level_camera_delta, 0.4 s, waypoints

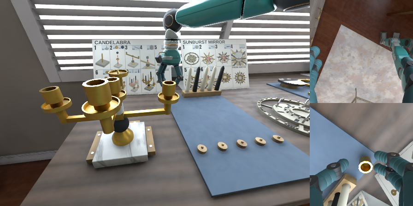R 64 186 496, 0 100 -1, -74 0 67, 40, tips 0 -29 145, 12 28 146, -12 28 146. L -452 -120 -257, 0 100 0, 83 0 56, 126, tips 0 75 145, 12 -74 147, -12 -74 147. Base. Head -34 30. Camera 276, 0 50 87, 100 0 0

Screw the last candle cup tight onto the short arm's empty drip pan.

R516519528500485500501t500500500i500500500m500500500 B500500500
